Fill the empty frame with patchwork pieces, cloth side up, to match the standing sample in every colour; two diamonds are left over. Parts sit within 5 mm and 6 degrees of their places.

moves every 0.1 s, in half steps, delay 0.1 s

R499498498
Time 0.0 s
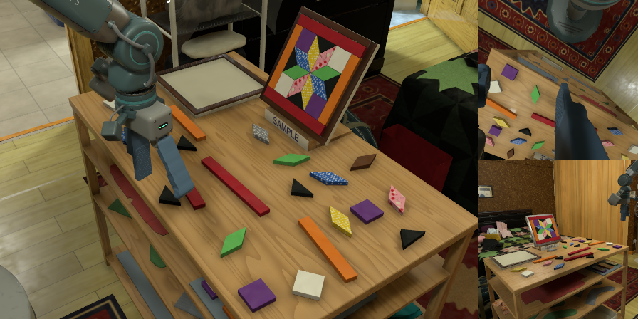C538 R461648425500600500425500566090e408522375

R499502498
R499512498e501516502
R499528498e500532500
R499542498e501544502
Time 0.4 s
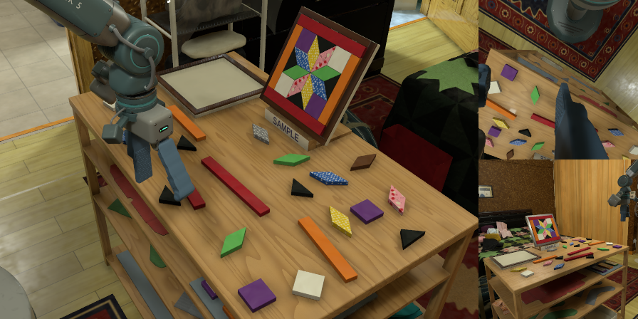C538 R461650425500600500425500566090e408523376

R499550498e505546506
R497550500e505546506
R497546500e504544505
R499540498e501542502
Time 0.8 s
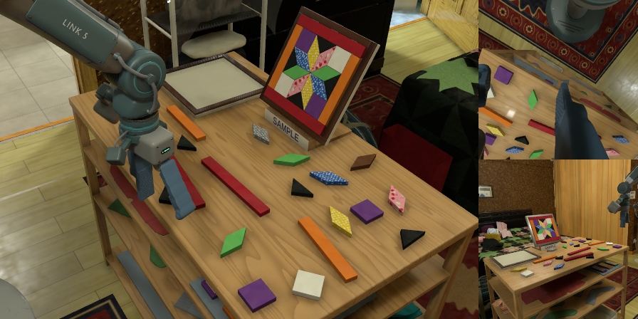C538 R461661426500600500425500566090e409532376

R499538498e500542500
R499538498e500544500
R499540498e501544502
R499540498e501544502
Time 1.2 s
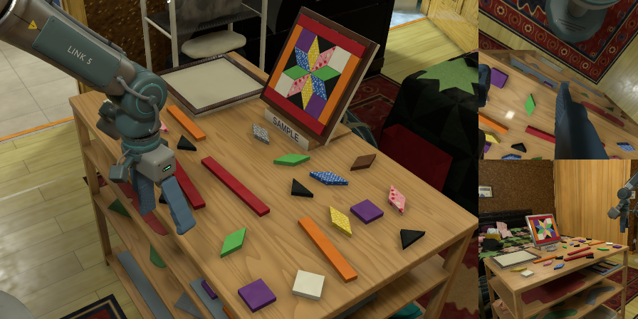C538 R461670425500600500425500566090e409541376

R499536498e499542498
R499524498e496538495
R499510498e497522497
hold
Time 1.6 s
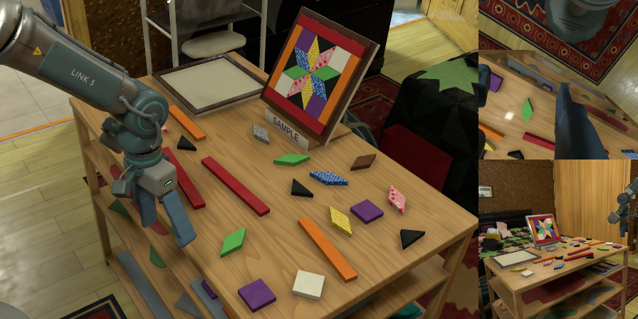C538 R461677425500600500425500566090e408550375

hold
hold
hold
R498500507500504500500
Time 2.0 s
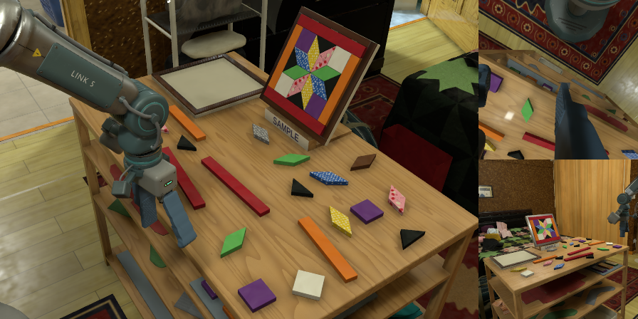C538 R461677425500600500425500566090e408551375

R499504520501512502500
R498512547503528503500
R499518572507544505460
R501524595508556503460
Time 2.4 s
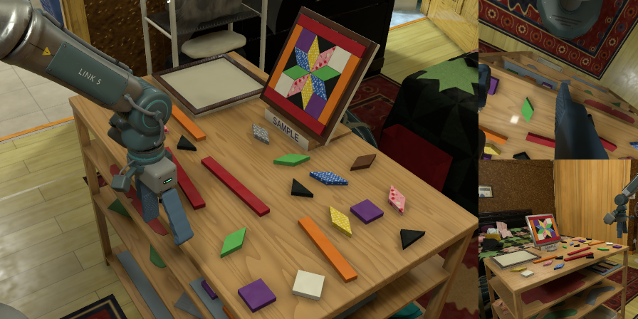C538 R461679432499600501435498576090e410552379

R500526603510564505460
R498526610511566504461
R498526610513566502500
R498528610513566499500
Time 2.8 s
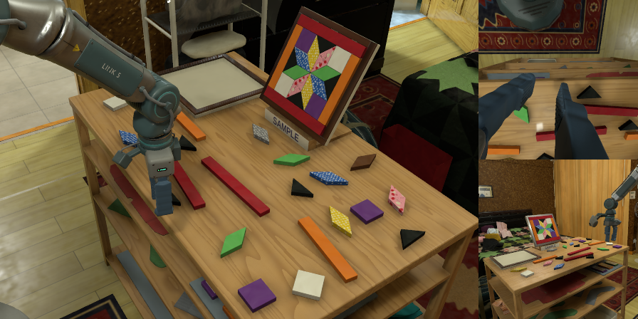C538 R461684455498600508476492597037e417557391

R500528609513566499500
R500526609513568499500
R502526609513568497500
R501526611512566495500
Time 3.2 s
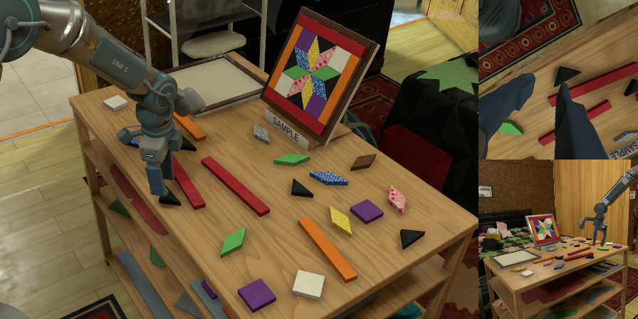C538 R461691478504599515525484596037e420564405

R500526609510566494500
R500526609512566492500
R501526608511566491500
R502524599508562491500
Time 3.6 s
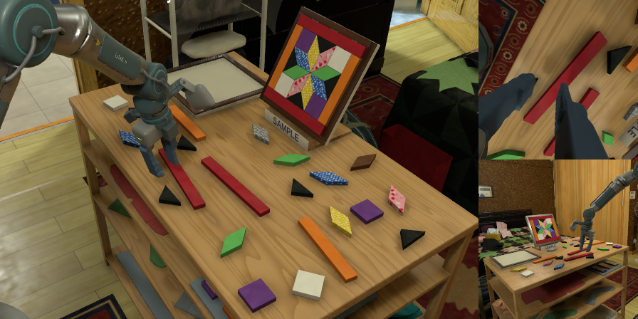C538 R461697501516597517565477572037e419574420

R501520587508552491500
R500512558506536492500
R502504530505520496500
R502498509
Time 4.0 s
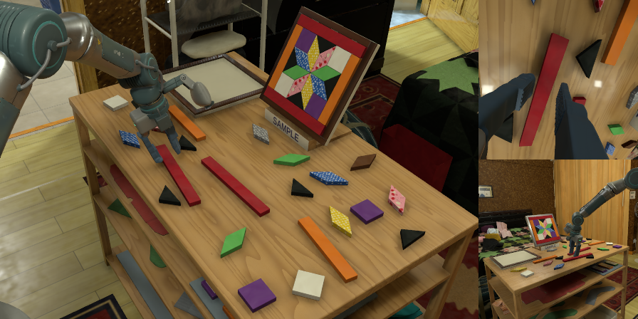C538 R461701517526596514584471546037e417586433

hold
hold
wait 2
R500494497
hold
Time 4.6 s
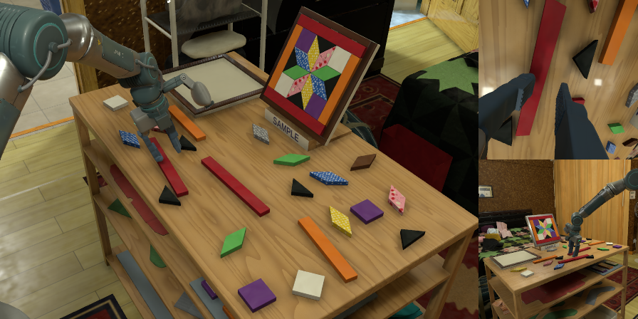C538 R461701518526595514585470544037e417587434

hold
hold
R500494497
R500490497
R499484498
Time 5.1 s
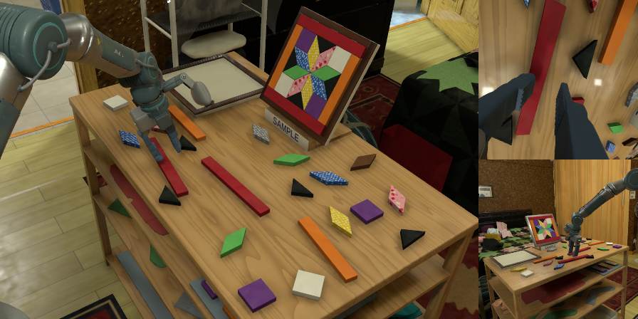C538 R461701518526595514585470544037e417587433

R496482501
R483488514500502500500
R474496528
R465506539
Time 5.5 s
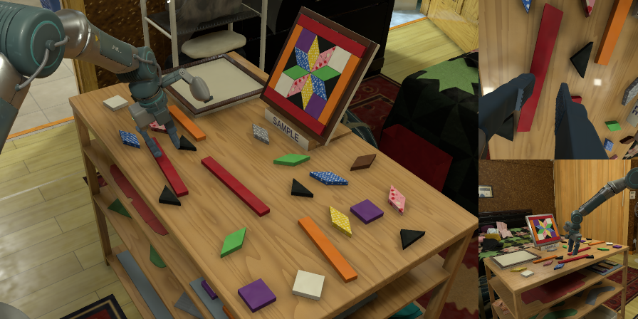C538 R460698519526595514585470544037e416587433

R463510540500502500500
R471510528
R485504516500502500500
R494498505
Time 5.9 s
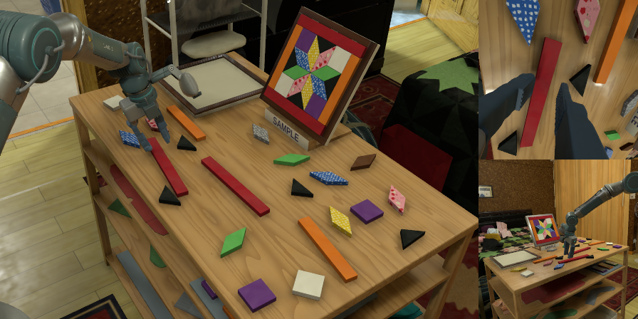C538 R453701527527596513585470543037e413592439

hold
hold
R500498497
R500500497
R500508500
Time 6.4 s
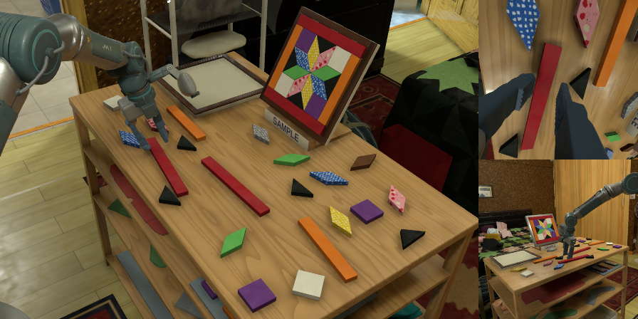C538 R452701528527596513586470542037e412593439

R500514500
R500522500
R499524498
R500524497
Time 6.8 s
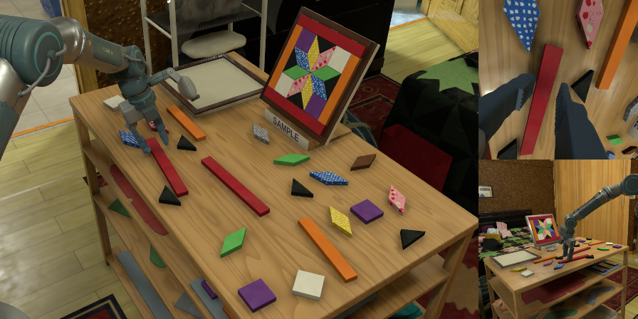C538 R452704529527596513586471542037e413595441

R500518497
R500510497
R500504497
hold
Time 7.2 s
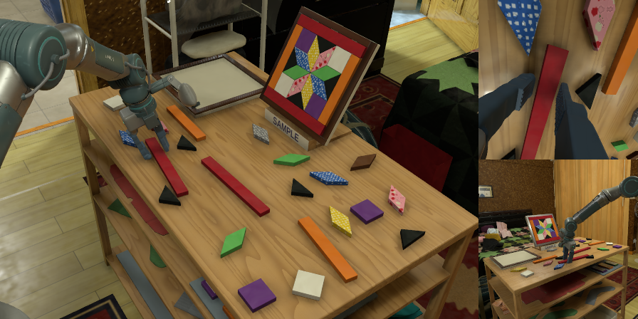C538 R452709529527596513586471542037e413597442

R499498496
R499498496502500499487
hold
hold
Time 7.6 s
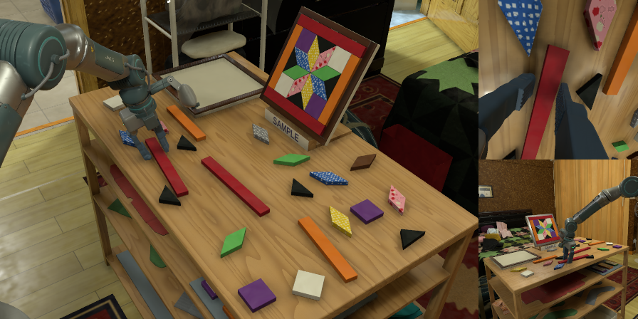C538 R452709529527595513586470542035e413597442

hold
hold
R500496497500500500495
hold
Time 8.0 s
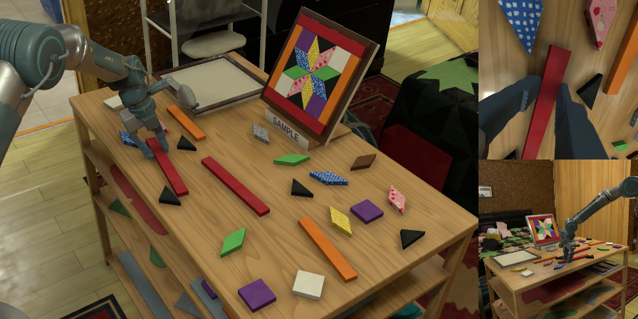C538 R452709529527595513585470542028e413597442

hold
R499492498
R499484498
R500468497
R500456497
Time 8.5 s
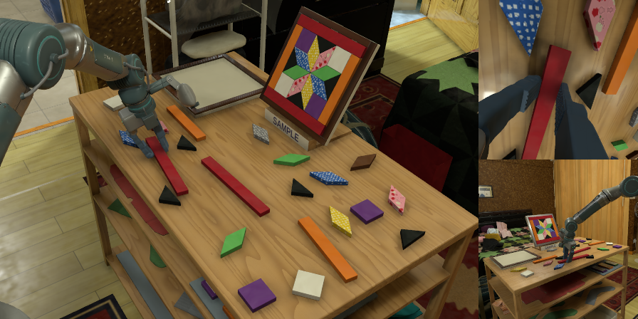C538 R451708529527595513586470542028e413596442

R500450497
R500454497
R500468497
R500480497
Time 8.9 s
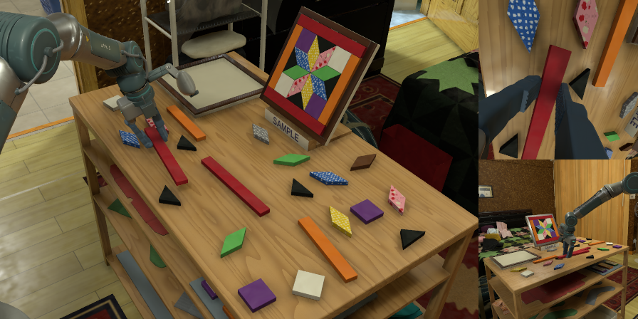C538 R452699529527595513585470542028e412592439

hold
hold
hold
B501502500
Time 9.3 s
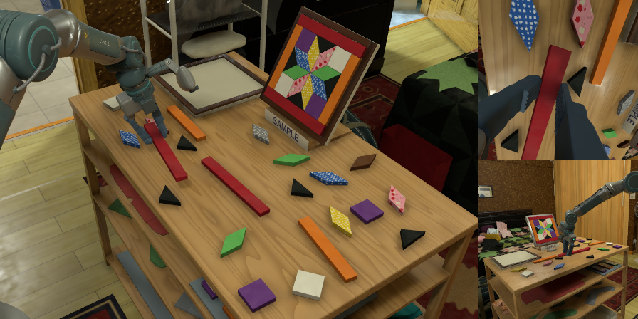C538 R452697529527595513586470542028e412591438

B504506500
B509512500
B514520500
B519527500
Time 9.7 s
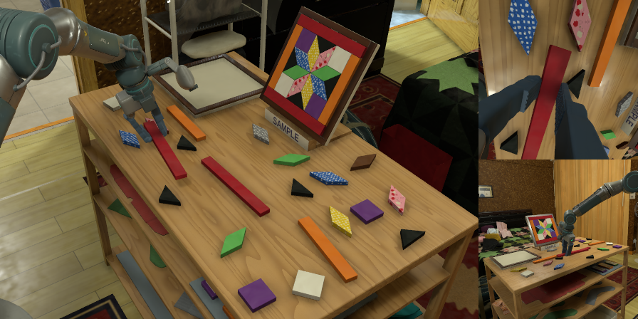C538 R451697531527595514586470542028e411591441

B523533500
B527538500
B531544500
B534548500
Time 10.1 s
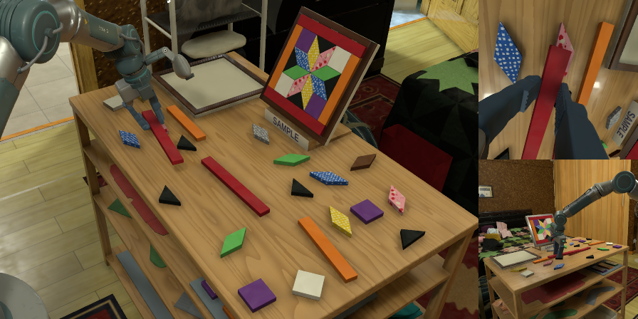C538 R447697547527595513586470542028e407591457

B536552500
B538555500
B540558500
B542559500
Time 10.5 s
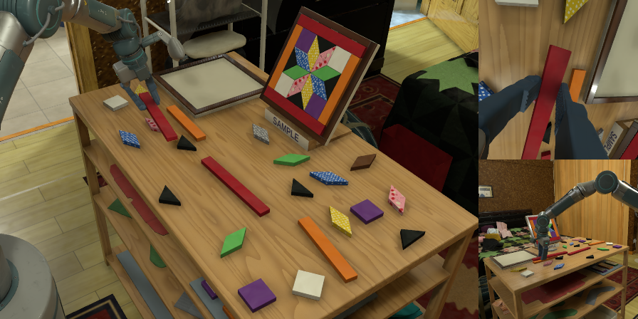C538 R441697573527595513586470542028e401591483

B542560500
B542560500
B541559500
B540557500
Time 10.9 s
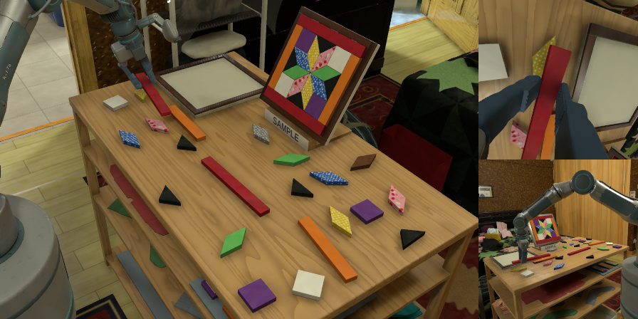C538 R434697603527595513586470542028e394591513

R500496497 B538554500
B536550500
B532546500
B529542500
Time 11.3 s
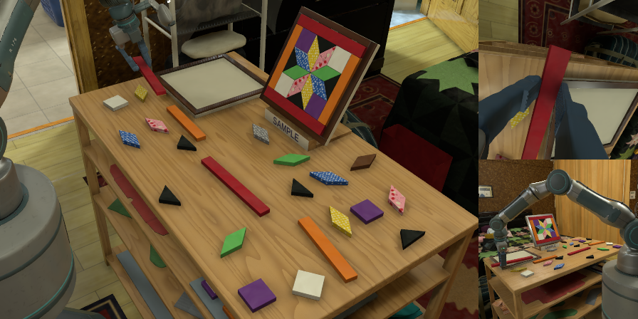C538 R427697630527595513586470542028e387591540

B525536500
B521530500
B517524500
B512518500
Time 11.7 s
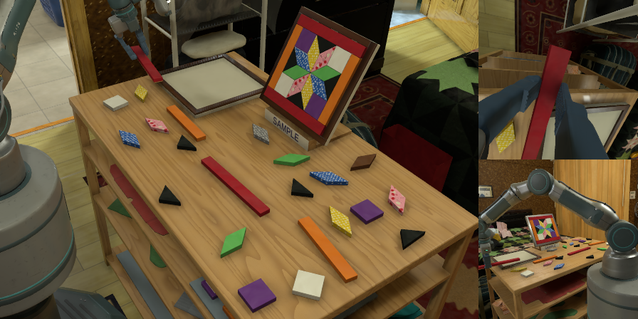C538 R422697649527595513586470542028e383591558

B507510500
hold
hold
hold
